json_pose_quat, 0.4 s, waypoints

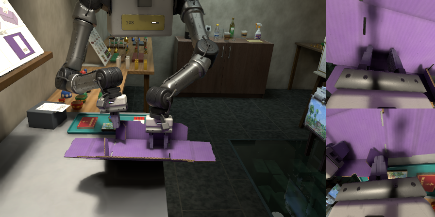R 486 -200 896, 23 8 -97, -29 -95 -15, 0. L 569 -62 838, 16 -5 -99, -29 -96 0, 40. Base. Camera 1395 -330 1340, -87 30 -38, 31 95 4
{"right": {"position": [0.486, -0.200, 0.896], "rotation": [0.060, -0.980, 0.155, -0.106], "gripper": 0.000}, "left": {"position": [0.569, -0.062, 0.838], "rotation": [0.012, 0.986, -0.146, 0.085], "gripper": 0.040}, "base": [0.000, 0.000, 0.000]}

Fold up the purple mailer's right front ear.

{"right": {"position": [0.484, -0.163, 0.899], "rotation": [0.028, -0.983, 0.151, -0.100]}, "left": {"position": [0.567, -0.061, 0.831], "rotation": [0.011, 0.985, -0.146, 0.087]}}
